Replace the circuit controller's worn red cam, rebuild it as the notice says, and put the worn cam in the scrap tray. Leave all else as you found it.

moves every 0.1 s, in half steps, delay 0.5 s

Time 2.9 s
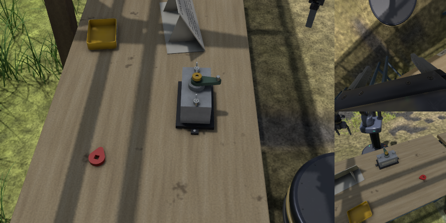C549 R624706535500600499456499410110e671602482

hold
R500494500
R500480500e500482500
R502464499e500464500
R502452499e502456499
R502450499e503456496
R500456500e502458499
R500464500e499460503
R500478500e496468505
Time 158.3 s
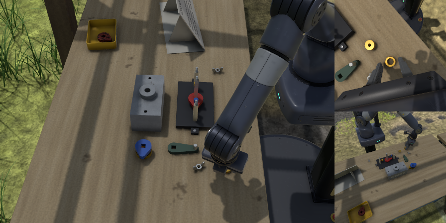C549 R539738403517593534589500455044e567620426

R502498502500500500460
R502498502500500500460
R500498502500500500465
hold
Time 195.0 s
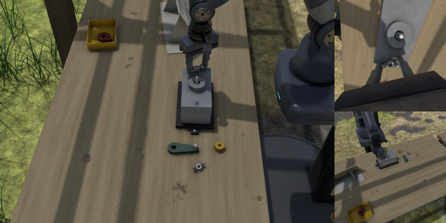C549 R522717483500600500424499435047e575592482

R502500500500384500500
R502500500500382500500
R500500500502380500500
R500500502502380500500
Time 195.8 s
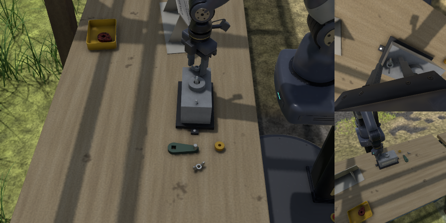C549 R522717483500600500579500439047e575592482

R500500502500384500500
R500500502500388500500
R500500500502402500500
R502500500502426500460
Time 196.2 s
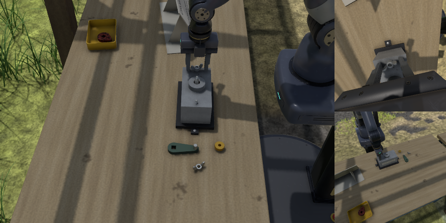C549 R522717483500600500597500524047e575592482

R502500502500458500460
R502500502500486500460
R502498500500498500464
hold
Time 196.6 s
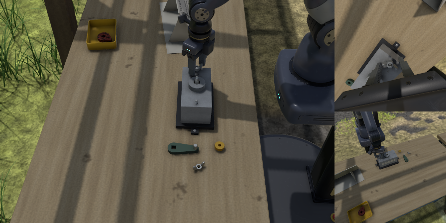C549 R522717483500600500546500589047e574592482

hold
hold
hold
R500500502500506500500
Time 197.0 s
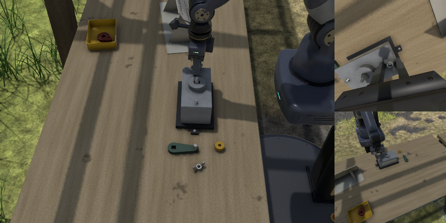C549 R522717483500600500520500598018e574592482

R500500502500530500500
R500500502500558500500
R500500502498588500500
R500500502498608502500
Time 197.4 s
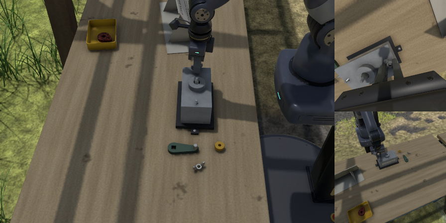C549 R522717483500600500520500598016e575592482

R500500502500618502500
R502500502500620500500
R502500502498620500500
R502500502498618500500
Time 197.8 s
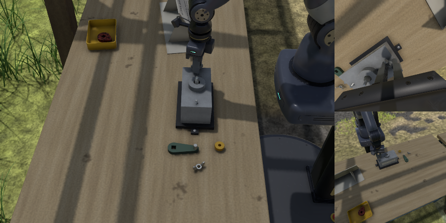C549 R522717482500600500557500582016e574592482

R502500504500620500500
R502500504500618500500
R504500502500616500500
R504500502500620500500
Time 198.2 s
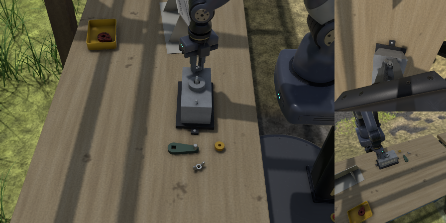C549 R522717482500600500598500518016e574592482

R504500502498620500500
R504500502498618500500
R504500502498620500500
R504500502498618500500
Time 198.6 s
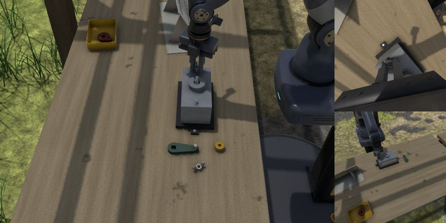C549 R521717482500600500576500435016e574592482

R504500502498618500500
R504500500498618500500
R504500500498618500500
R504500500498618500500
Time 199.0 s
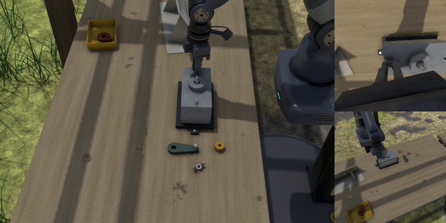C549 R521717483500600500496500400016e574592482

R504500500498618500500
R504500500498618500500
R504500498498620502500
R502500498498618502500
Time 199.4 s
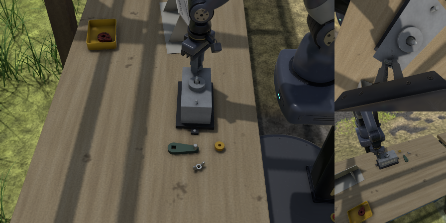C549 R521717483500600500420500440016e574592482

R502500498498618500500
R502500500498616500500
R502500500498596500500
R502500500500574500500
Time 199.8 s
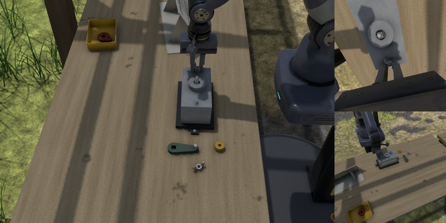C549 R522717483500600500403500526016e574592482

R500500500500542500500
hold
R500500500500502500500
hold
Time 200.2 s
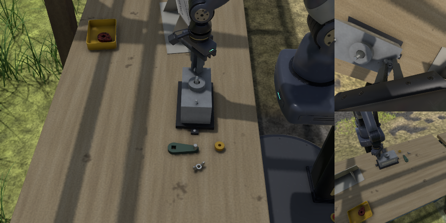C549 R522717483500600500456500590016e574592482

R500500500500500502531
R500500500500496502500
R502500500500488500500
R502500502500468500500
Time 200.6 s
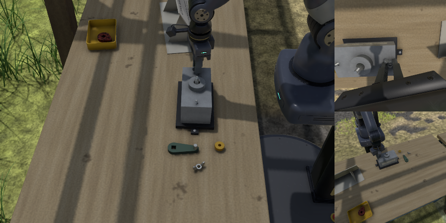C549 R522717483500600500481500598016e574592482

R502498502500444500500
R502498502500416500500
R500500500502394500500
R500500500502382500500
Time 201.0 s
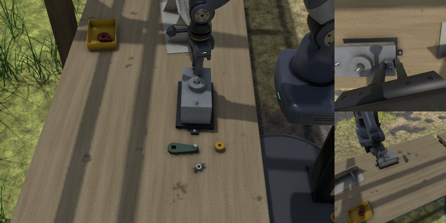C549 R522718483500600500477500597036e574592482

R502500500500380498500
R502498502500384498500
R502498502500382500500
R500498502500380500500
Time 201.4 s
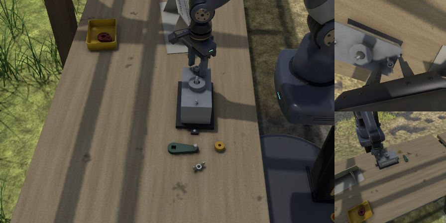C549 R522718483500600500426500568047e574592482

R500500500502382500500
R500500500502382500500
R502500500500384500500
R502500502500382500500
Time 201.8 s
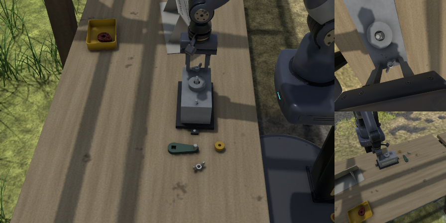C549 R522717483500600500401500484047e574592482

R502498502500380500500
R502498502502384500500
R502500502502382500500
R502500500502380500500
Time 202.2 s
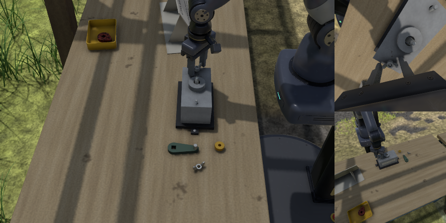C549 R522718482500600500450500414047e574592482

R500498500500380500500
R500498500500384498500
R500500502502382500500
R502500502502380500500
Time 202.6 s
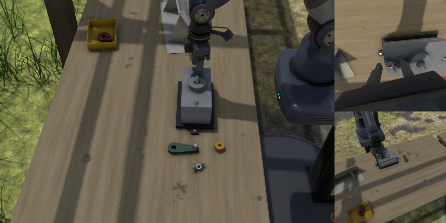C549 R522718483500600500535500406047e574592482

R502498500500384500500
R500498500500384500500
R500500502502382500500
R502500502502382500500
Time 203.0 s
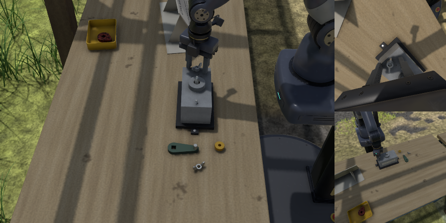C549 R522718483500600500596500470047e574592482

R502500500500382500500
R502498500500404500500
R502498502500430500460
R502500502500462500460
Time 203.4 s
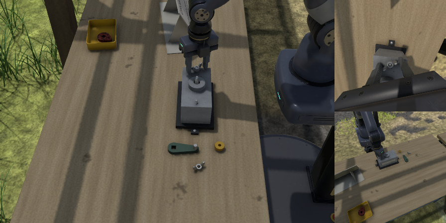C549 R522718483500600500584500554047e574592482

R500500502500488500460
R500500500500498500467
hold
hold
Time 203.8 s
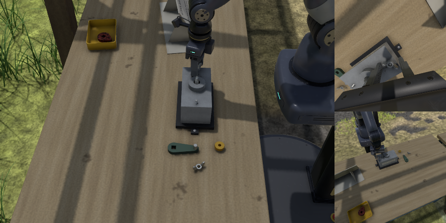C549 R522717483500600500526500597042e574592482

R502498502500506500500
R502498502500530500500
R502498500500560500500
R502498500500588500500
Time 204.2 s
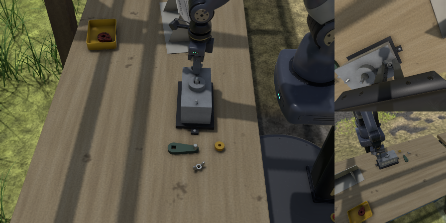C549 R522718483500600500520500598017e574592482

R502498500498606500500
R502500502498616500500
R502500502500618500500
R502500502500616500500
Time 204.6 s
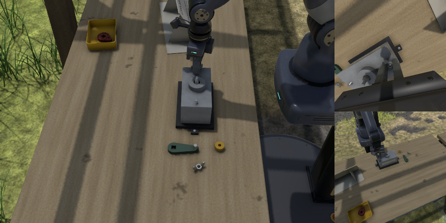C549 R522718483500600500550500587016e574592482

R502500502498618502500
R502500502498618502500
R502500502500618500500
R502500502500620500500
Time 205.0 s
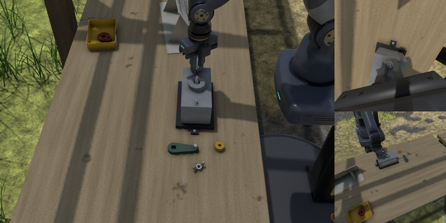C549 R522718483500600500596500528016e574592482

R502500502498618500500
R504500502498616500500
R504500502500618500500
R504500502500618500500
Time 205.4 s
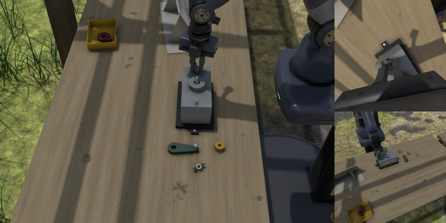C549 R522718483500600500575500434016e574592482

R504500500498620500500
R504500500498618500500
R504500500498620500500
R502500500498620500500
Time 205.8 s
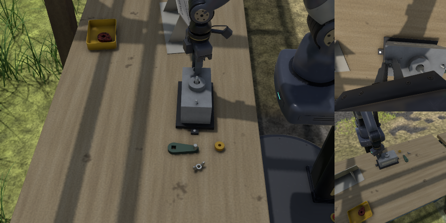C549 R522718483500600500496500400016e574592482

R502500500498616500500
R502500500498618500500
R502500500498620502500
R502500500500618502500
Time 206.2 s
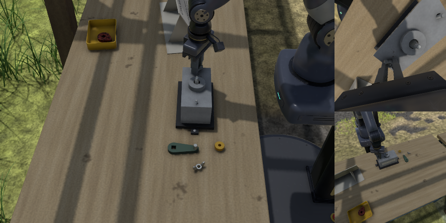C549 R522718483500600500426500432016e574592482

R502500500500618500500
R502500500498616500500
R502500500498614502500
R502500500498600500500
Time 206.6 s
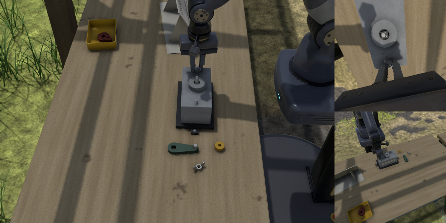C549 R522718483500600500401500514016e574592482

R502500500500572500500
R502500500500540500500
R502500500500514500500
hold
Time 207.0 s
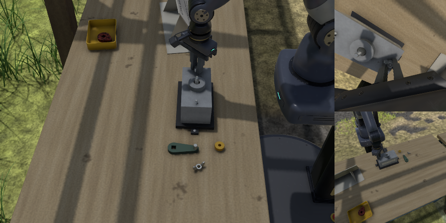C549 R522718483500600500449500586016e574592482

hold
R502500500500496500531
R502500500500488500500
R502500500500468500500
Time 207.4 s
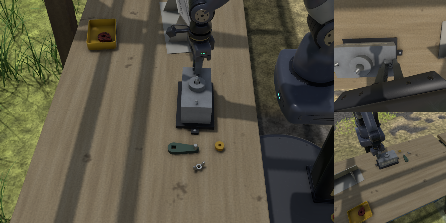C549 R522718483500600500481500598016e574592482

R502498502500444500500
R500498502500414500500
R500498502500392500500
R500500500502384500500
R502500500502384500500
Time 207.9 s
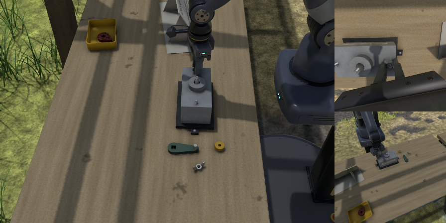C549 R522718482500600500470500595034e574592482

R502500502500384500500
R502498502500382500500
R500498502502382500500
R500498500502382500500
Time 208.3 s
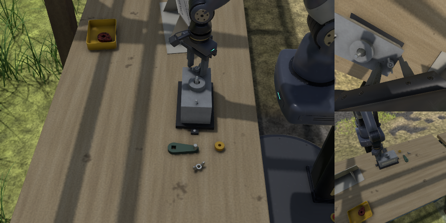C549 R522718483500600500419500558047e574592482

R500500500500382498500
R502500500500382498500
R502500502502384500500
R502498502502382500500
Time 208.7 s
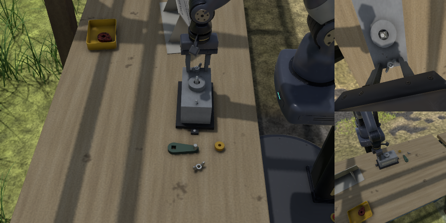C549 R522718483500600500403500474047e574592482

R502498500500382500500
R500500500500382500500
R500500502500380500500
R500498502502380500500
